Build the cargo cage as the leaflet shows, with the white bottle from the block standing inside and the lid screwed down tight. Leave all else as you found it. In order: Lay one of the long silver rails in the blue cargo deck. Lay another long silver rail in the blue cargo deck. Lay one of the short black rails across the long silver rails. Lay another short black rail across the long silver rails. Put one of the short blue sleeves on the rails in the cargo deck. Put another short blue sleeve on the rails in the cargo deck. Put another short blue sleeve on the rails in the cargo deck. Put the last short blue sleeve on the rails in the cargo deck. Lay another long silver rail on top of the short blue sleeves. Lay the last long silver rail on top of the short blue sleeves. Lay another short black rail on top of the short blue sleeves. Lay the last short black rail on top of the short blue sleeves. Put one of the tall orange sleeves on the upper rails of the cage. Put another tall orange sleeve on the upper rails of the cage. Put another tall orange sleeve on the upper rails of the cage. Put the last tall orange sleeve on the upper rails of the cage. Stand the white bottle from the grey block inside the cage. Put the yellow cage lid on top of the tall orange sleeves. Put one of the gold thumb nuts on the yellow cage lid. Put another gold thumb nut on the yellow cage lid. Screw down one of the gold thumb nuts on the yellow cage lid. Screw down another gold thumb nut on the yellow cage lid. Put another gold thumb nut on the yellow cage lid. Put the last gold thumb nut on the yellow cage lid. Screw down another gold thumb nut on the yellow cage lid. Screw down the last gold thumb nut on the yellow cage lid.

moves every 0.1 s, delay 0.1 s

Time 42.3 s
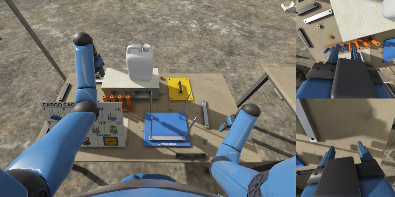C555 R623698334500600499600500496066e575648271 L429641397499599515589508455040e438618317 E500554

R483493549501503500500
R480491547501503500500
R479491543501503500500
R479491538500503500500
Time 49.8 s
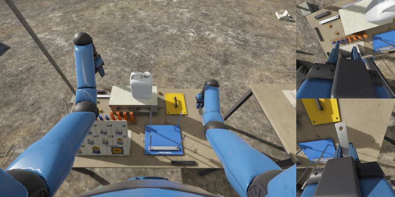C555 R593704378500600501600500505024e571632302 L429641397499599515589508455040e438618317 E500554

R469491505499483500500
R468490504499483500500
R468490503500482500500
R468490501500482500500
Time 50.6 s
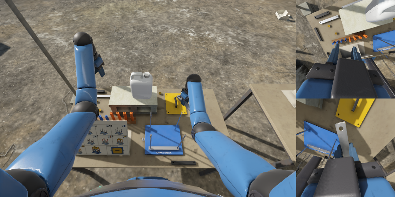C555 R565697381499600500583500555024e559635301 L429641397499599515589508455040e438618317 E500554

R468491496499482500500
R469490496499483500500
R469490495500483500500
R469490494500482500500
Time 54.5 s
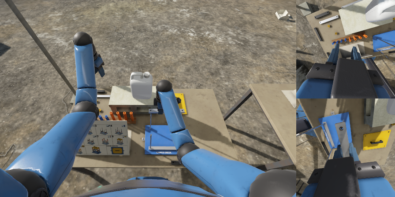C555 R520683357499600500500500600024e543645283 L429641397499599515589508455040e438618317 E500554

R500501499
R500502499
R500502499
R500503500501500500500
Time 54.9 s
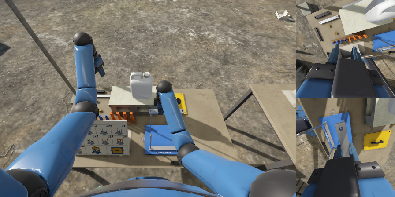C555 R521684356499600499500501600024e544645282 L429641397499599515589508455040e438618317 E500554

R500503500
R500504499
R500503499
R500502500
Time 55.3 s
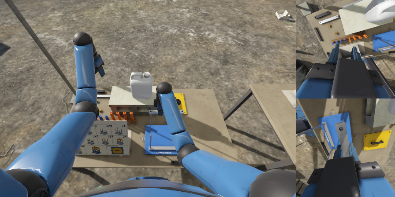C555 R521686356499600500500500600024e544646281 L429641397499599515589508455040e438618317 E500554

hold
hold
R500498499
R500499499
R500505499
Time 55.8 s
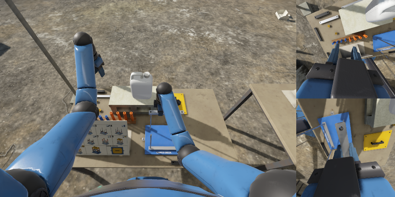C555 R521687356499600500500500600024e544646281 L429641397499599515589508455040e438618317 E500554

R500512500
R500519500
R500526499
R500541499
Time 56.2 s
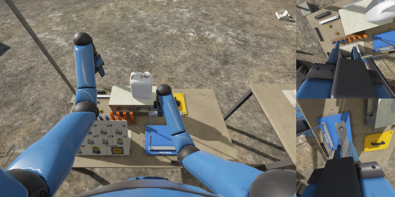C555 R520690357499600500500500600024e544646281 L429641397499599515589508455040e438618317 E500554

R500553499
R500546499
R500542499
R500540498
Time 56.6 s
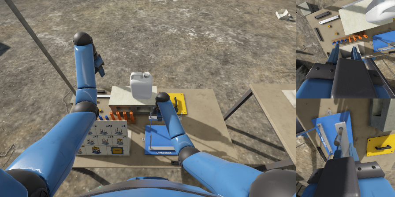C555 R521709355499600499500501600024e544647279 L429641397499599515589508455040e438618316 E500554

R500539498
R500535499
R500530500
R500523499
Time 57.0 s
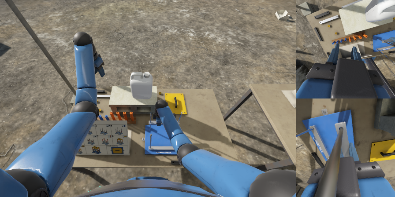C555 R521725357499600501500499600024e543645283 L429641397499599515589508455040e438618317 E500554

R500515499
R500507499
hold
hold
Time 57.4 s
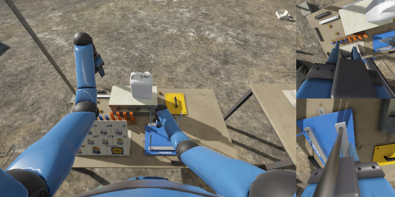C555 R521735356499600500500500600024e543643285 L429641397499599515589508455040e438618317 E500554

hold
L500500500
R500503499e500504500 L500504500e500504500
R500511499e500511501 L500511499e500512500
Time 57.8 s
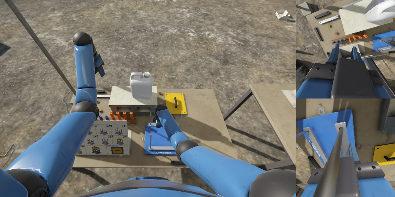C555 R521734356499600500500500600024e543643286 L429641397499599515589508455040e438618317 E500554

R500518499e499517502 L500519499e500519499
R500524500e499518503 L500524500e500522499
R500524500e499519503 L500524500e500522499
R500521499e500520501 L500522499e500521499
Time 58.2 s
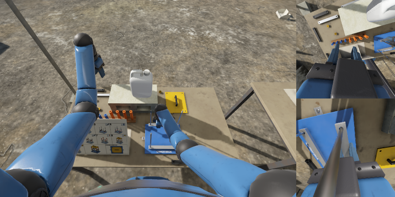C555 R521736356499600500500500600024e542643287 L429643397499599515589508455040e438619317 E500554

R500517499e500520499 L500518499e500520500
R500516499e500520499 L500517499e500519501
R500518499e500520500 L500518499e500519501
R500518499e500520500 L500517500e500519501
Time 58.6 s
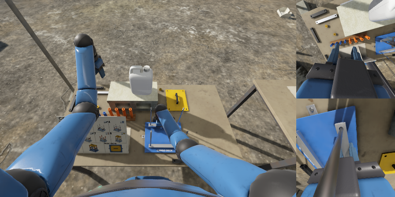C555 R521736356499600500500500600024e542643287 L429643397499599515589508455040e438619316 E500554

R500512499e501522497 L500512500e500517502
R500504499e501513497
Re500504499 L500500499
hold
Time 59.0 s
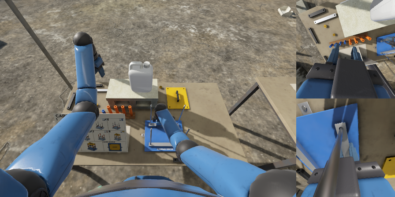C555 R521734356500600500500500600024e542643285 L429641397499599515589508455040e439618317 E500554

hold
hold
R500501499500500501517
hold
hold
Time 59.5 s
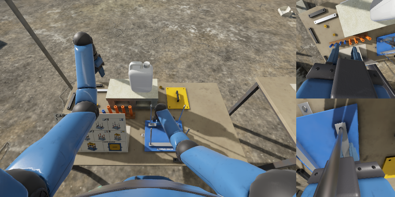C555 R521734356500600500500500600024e542643286 L429641397499599515589508455040e439618317 E500554

hold
R500500500
hold
R500497501500500500500
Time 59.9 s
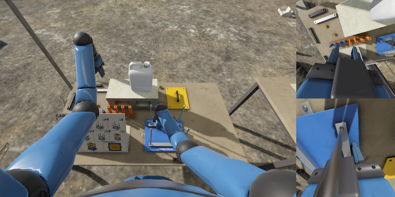C555 R521735356499600500500500600041e542644286 L429641397499599515589508455040e438618317 E500554

R500488500
R500478500
R500468500
R500460500
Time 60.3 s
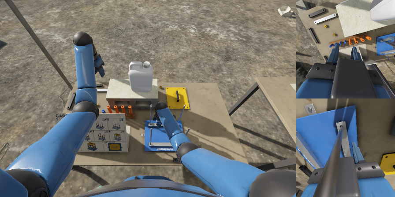C555 R521728356499600500500500600041e543645283 L429641397499599515589508455040e439618317 E500554

R500453499
R500449500499500500500
R500448500
R500447500
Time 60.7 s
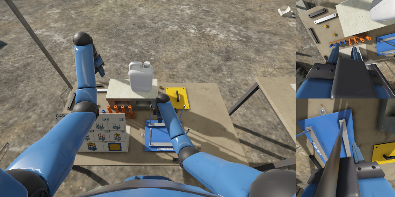C555 R521706356499600500500500600041e544647280 L429641397499599515589508455040e438618317 E500554

R501447500
R503448503
R512453510502502500500
R522458518504504500500
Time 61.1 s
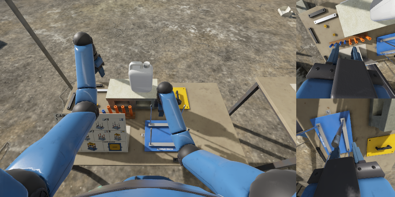C555 R522683357499600501500499600041e544646282 L429641397499599515589508455040e439618317 E500554

R530465523506505499500
R536469526507506500500
R539472525507508501500
R541474523507509501500
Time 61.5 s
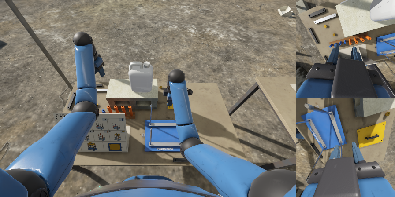C555 R536668367499599511509489599041e547643288 L429641397499599515589508455040e438618317 E500554

R543476520506511502500
R545477516506513503500
R547479511506513503500
R549482506505513502500
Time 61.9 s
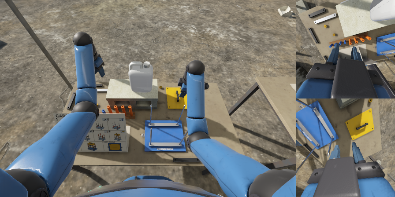C555 R555658376498598520527481594041e555640294 L429641397499599515589508455040e438618317 E500554

R551485500505512500500
R552487495505512499500
R552488493504511498500
R551488492504511498500
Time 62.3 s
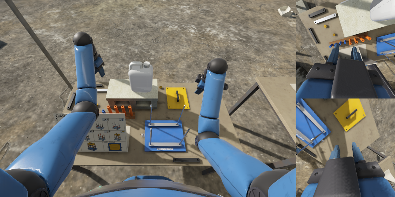C555 R578652375502596527544475586041e563639294 L429641397499599515589508455040e438618317 E500554

R547488492503511498500
R541489494503510498500
R532490497503508498500
R524492498502506499500
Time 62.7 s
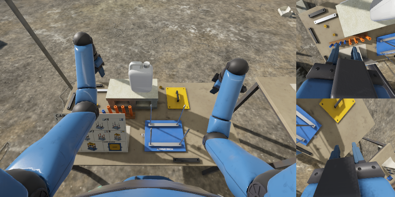C555 R597647372509595532556469577041e571639293 L429641397499599515589508455040e438618317 E500554

R513495499
hold
hold
hold
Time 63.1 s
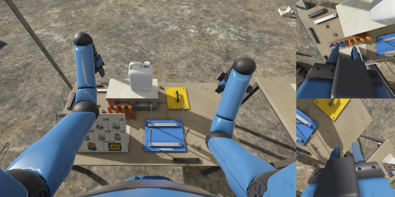C555 R602645372510594532559468574041e573638294 L429641397499599515589508455040e438618317 E500554

hold
B500501500
B499505497
B497512491
B495520485
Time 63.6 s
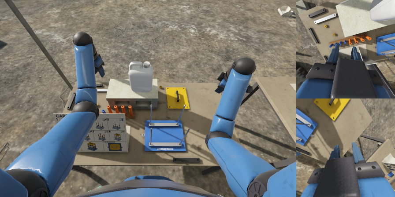C555 R602645372510594532559468575041e573638293 L429641397498599515589508455040e438618317 E500554

B494528480
B493535475
B491541470
B490546466
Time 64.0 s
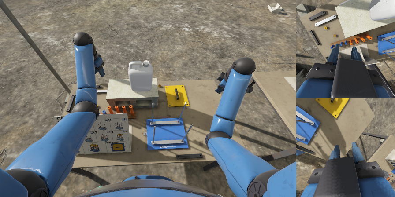C555 R602645372510594532559468575041e573638294 L429641397498599515589508455040e438618317 E500554

B490550463
B490553461
B489555459
B489556459
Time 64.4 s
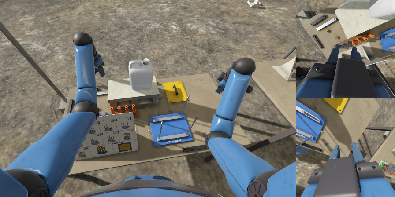C555 R602645372510594532559468575041e573638294 L429641397499599515589508455040e438618317 E500554

B489556459
B489554460
B490552462
B491547465
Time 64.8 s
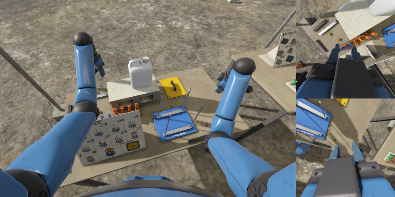C555 R602645372511594532558468575041e574638294 L429641397499599515589508455040e439618317 E500554

B491542468
B492537472
B493530478
B495523483
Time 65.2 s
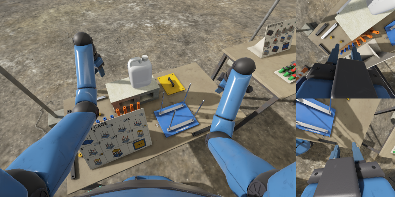C555 R602645372511594532558468575041e573638292 L429641397499599515589508455040e438618317 E500554

B496515489
B498507494
hold
hold
